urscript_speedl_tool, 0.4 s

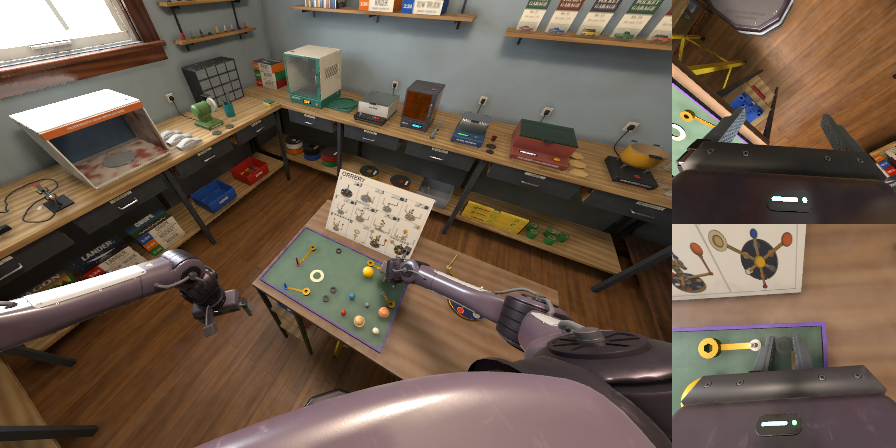R 246 829 462, 23 87 43, 88 0 -47, 25. L -331 715 248, 0 100 0, -97 0 -26, 110. Base. Camera 854, 0 75 66, 100 0 0

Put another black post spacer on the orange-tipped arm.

speedl(in_tool([0.019, 0.000, -0.032, 0.00, 0.00, 0.00]), a=5) # right
rq_move(255) # right
speedl(in_tool([0.000, 0.000, 0.000, 0.00, 0.00, 0.00]), a=5) # left
rq_move(0) # left
set_base([0.000, 0.000, 0.000])
